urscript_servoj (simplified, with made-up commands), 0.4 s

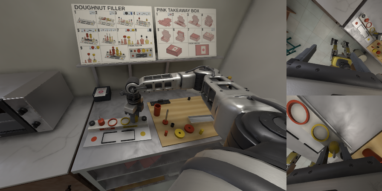R joints 79 55 -90 107 -99 83 -155, 421 -237 69, 0 0 -100, 46 -89 0, 37. L joints 160 39 -119 93 -38 107 -131, 330 200 468, 0 0 -100, 0 -100 0, 110. Torso joints 437. Base. Head -38 36. Camera 109 -53 486, 64 -49 -59, -61 -79 0
right: servoj([1.3777, 0.9584, -1.5714, 1.8751, -1.7213, 1.4499, -2.6979])
right: rq_move(169)
left: servoj([2.7932, 0.6744, -2.0855, 1.6313, -0.6604, 1.8731, -2.2922])
left: rq_move(0)
set_torso([0.437])
set_base([0.000, 0.000, 0.0000])
set_head([-0.6549, 0.6288])

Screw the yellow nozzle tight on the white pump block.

right: servoj([1.3781, 0.9583, -1.5719, 1.8747, -1.7207, 1.4496, -2.7411])
right: rq_move(254)
set_base([0.000, 0.000, 0.0003])
set_head([-0.6537, 0.6275])
